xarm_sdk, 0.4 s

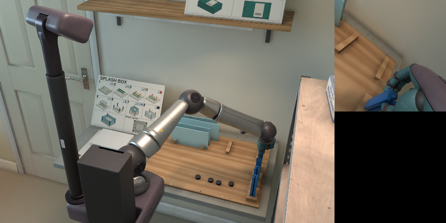R 593 -415 130, 0 0 -100, 100 0 0, 16, tips 15 32 124, 23 64 125, 6 64 125, -9 40 59, -21 39 53. Base. Camera -816 -474 1202, 80 30 -53, 35 -94 -1
arm.set_servo_cartesian([592.9, -415.5, 129.9, -179.9, -0.2, 89.9])
arm.set_gripper_position(144)
arm.move_thumb(15.3, 32.4, 123.7)
arm.move_index(23.4, 63.8, 125.1)
arm.move_middle(5.8, 63.5, 124.6)
arm.move_ring(-9.4, 40.1, 59.1)
arm.move_little(-20.9, 39.1, 53.4)
base.move(0.0, 0.0, 0.0)

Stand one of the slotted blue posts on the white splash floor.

arm.set_servo_cartesian([591.5, -414.5, 146.7, -179.8, -0.2, 89.8])
arm.set_gripper_position(16)
arm.move_thumb(17.3, 56.4, 113.7)
arm.move_index(21.4, 50.5, 121.1)
arm.move_middle(5.5, 52.2, 119.2)
arm.move_ring(-9.9, 41.5, 56.4)
arm.move_little(-21.0, 40.5, 51.4)
